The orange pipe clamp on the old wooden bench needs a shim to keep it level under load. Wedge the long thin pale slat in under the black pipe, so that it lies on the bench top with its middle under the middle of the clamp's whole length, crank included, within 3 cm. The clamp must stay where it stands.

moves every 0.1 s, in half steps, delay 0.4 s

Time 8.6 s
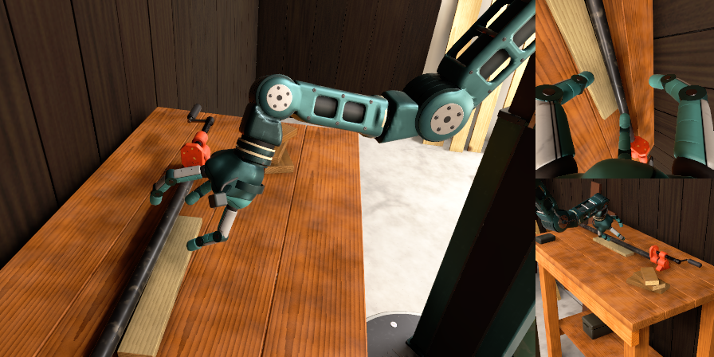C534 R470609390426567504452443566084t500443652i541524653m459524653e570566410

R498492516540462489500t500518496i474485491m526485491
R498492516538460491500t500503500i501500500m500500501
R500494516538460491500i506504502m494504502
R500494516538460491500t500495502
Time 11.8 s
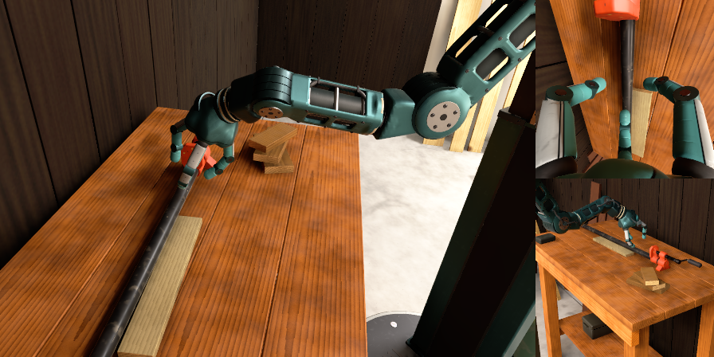C534 R468609421460591506576537446063t500460652i534520653m465520653e570566413

R500512508510474496500
hold
hold
hold
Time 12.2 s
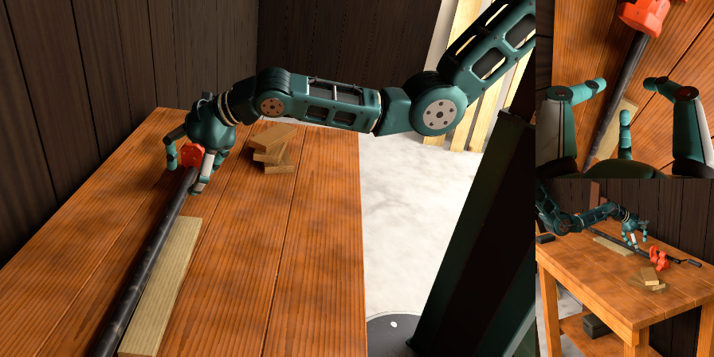C534 R468613424464593506591537480063t500460652i534520653m465520653e571567417

hold
R496504500
R492510500500498500500
R486516500
R482522500500498500500
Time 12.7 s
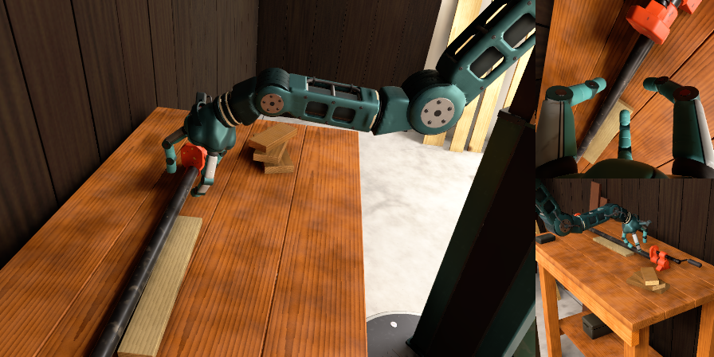C534 R468615425464593506593536489063t500460652i534520653m465520653e571567419

R482528500
R486532500
R488532502
R488530502
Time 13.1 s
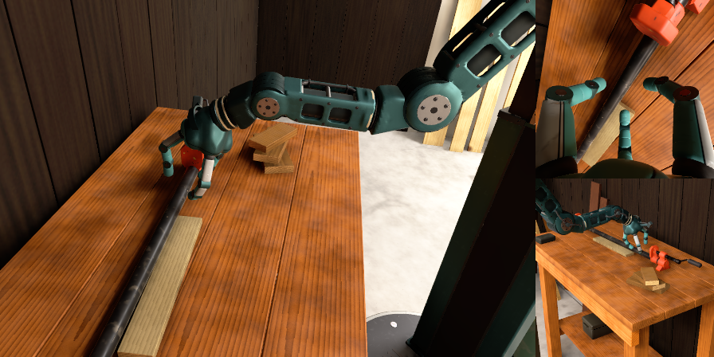C534 R466617425464593505593536490063t500460652i534520653m465520653e569566419

R492522500
R494514500
hold
R498502500
